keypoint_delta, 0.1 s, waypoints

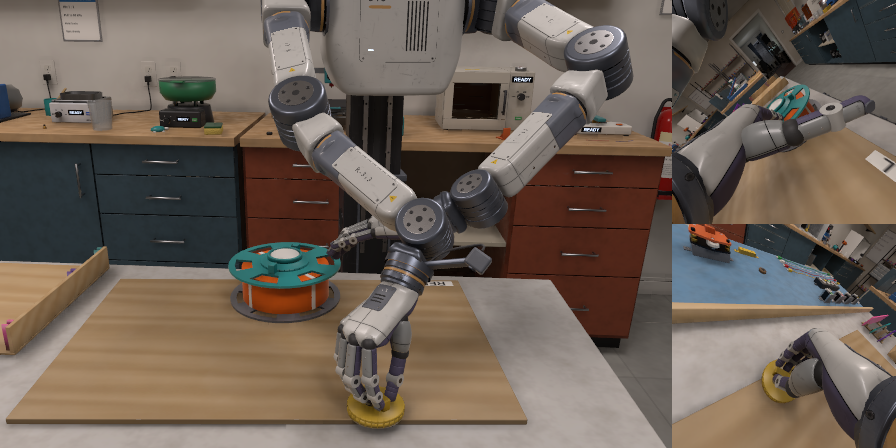R 63 440 610, 5 98 -20, -77 -9 -64, 10, tips 15 33 125, 21 59 126, 4 58 126, -13 58 122, -28 61 109. L 67 398 917, -36 93 10, 90 37 -24, 82, tips 120 -12 55, 21 -108 123, 1 -110 125, -13 -120 116, -34 -118 92. Base. Camera 1280, 0 33 94, 100 -1 0

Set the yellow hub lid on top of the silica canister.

R500500501493498491508500504t500502499i500497500m500496500r500495500l500494500 L487507504504502499496498501t500500500i501498499m500500500r500501500 B500501500
